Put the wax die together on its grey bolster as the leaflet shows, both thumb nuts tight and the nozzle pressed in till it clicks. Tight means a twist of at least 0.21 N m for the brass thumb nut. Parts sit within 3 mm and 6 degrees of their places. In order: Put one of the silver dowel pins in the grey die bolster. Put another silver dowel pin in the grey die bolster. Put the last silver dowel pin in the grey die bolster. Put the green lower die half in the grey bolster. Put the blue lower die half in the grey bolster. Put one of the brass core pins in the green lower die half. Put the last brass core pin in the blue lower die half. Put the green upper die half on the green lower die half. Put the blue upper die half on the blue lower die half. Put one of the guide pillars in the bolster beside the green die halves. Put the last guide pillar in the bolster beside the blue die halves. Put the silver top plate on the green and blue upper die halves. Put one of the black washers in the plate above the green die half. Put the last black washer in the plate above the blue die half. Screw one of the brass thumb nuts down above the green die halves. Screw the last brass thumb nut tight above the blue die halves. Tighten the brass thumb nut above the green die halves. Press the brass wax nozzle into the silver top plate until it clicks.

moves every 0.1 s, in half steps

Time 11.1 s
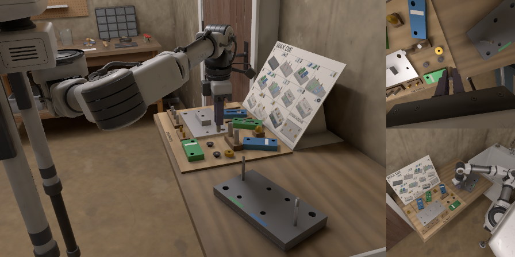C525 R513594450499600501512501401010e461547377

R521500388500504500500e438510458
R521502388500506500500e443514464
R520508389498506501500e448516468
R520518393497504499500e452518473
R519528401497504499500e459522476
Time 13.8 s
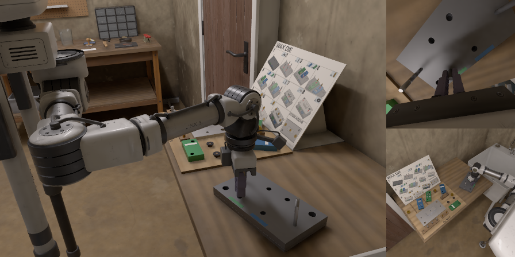C525 R521620406500600500505500400016e442564364

hold
hold
hold
R500492500
R500480500
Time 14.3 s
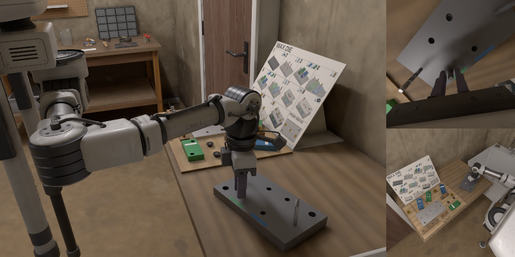C525 R521620406500600500505500400021e442564364

R500464500
R499454503
R494454519
R483460547500502500500e510474506
R473470574500504500506e515476508
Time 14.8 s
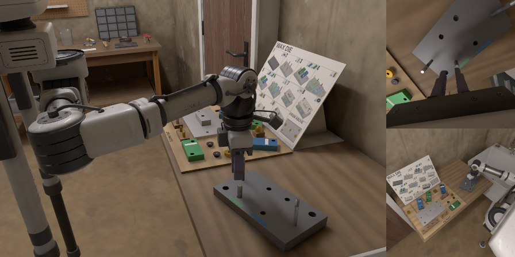C525 R519609413500600500504500400021e443559365

R467480593500506500500e524478512
R461492605502506499500e534484519
R461498608503506501500
R460498610501506502500
R460498610500506500500e558488535
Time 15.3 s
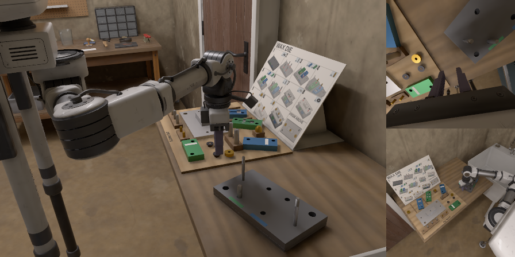C525 R510607440500600500499500400027e452555370

R460500610500506500500e560482539
R460500610502506499500e564486546
R460500610503506501500e568486553
R460500610501506502500e572486562
R460500610500506500500e573482573
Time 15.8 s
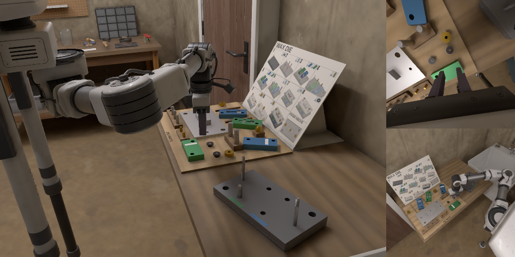C525 R500607469500600500493500400027e470551382

R461502612502506499500e570482581
R461500612502506499500e569486586
R460500610501506502500e565486592
R460500610501506502500e560484604
R460500610502506499500e552484606
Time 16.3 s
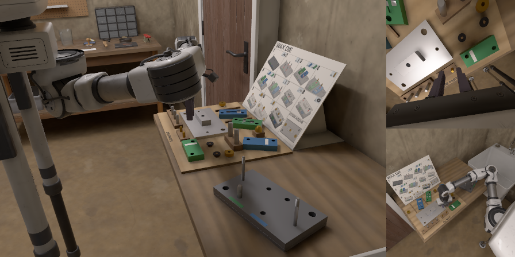C525 R491608498500600500487500401027e488546406

R460500610502506499500e546488611
R460500610502506499500e538490615
R460502610500506500500e530490617
R461502608e522494617
R461502605502504499500e513500614
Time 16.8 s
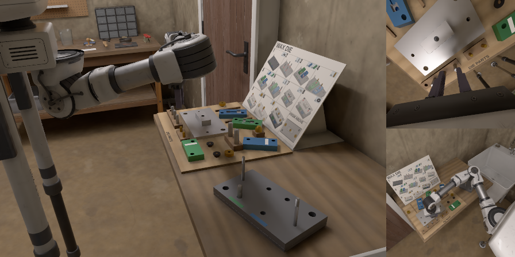C525 R481608527500600499483499401027e498543436

R464502601502506499500e507502606
R469502585e500500592
R477504561501504502500e497500564
R487504536
hold
